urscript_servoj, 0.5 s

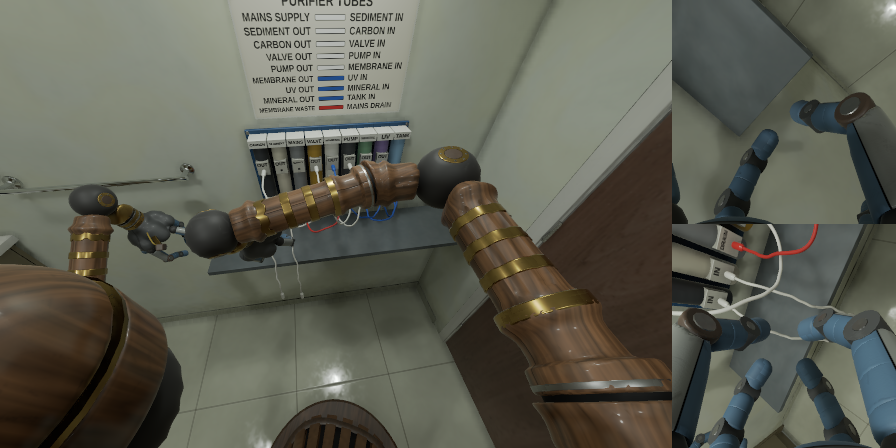R joints -16 97 -96 107 55 -101 -53, 503 321 1105, 68 10 -72, -73 12 -67, 44, tips 0 -32 179, 31 0 179, 0 32 179, -32 0 179. L joints 99 44 -56 112 61 -112 6, 469 671 978, 33 -13 -94, -91 -32 -27, 24, tips 0 22 179, 146 0 158, 0 -22 179, -146 0 157. Torso joints 336. Base. Head 15 44. Camera 113 27 1585, 69 18 -70, 26 -97 0
servoj([-0.2830, 1.6970, -1.6801, 1.8760, 0.9630, -1.7543, -0.9318]) # right
rq_move(198) # right
set_thumb([0.000, -0.032, 0.179]) # right
set_index([0.031, 0.000, 0.179]) # right
set_middle([0.000, 0.032, 0.179]) # right
set_ring([-0.032, 0.000, 0.179]) # right
servoj([1.7303, 0.7676, -0.9727, 1.9486, 1.0732, -1.9563, 0.1132]) # left
rq_move(223) # left
set_thumb([0.000, 0.022, 0.179]) # left
set_index([0.146, 0.000, 0.158]) # left
set_middle([0.000, -0.022, 0.179]) # left
set_ring([-0.146, 0.000, 0.157]) # left
set_torso([0.336])
set_base([0.000, 0.000, 0.0000])
set_head([0.2630, 0.7662])

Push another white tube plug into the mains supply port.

servoj([-0.1574, 1.3728, -1.6667, 1.8873, 0.8369, -1.6709, -0.4010]) # right
set_index([0.032, 0.000, 0.179]) # right
set_middle([0.000, 0.032, 0.178]) # right
set_ring([-0.032, 0.000, 0.178]) # right
servoj([1.7326, 0.7641, -0.9751, 1.9487, 1.0701, -1.9544, 0.1099]) # left
set_index([0.145, 0.000, 0.158]) # left
set_middle([0.000, -0.023, 0.179]) # left
set_ring([-0.145, 0.000, 0.158]) # left
set_torso([0.339])
set_head([0.2612, 0.7668])
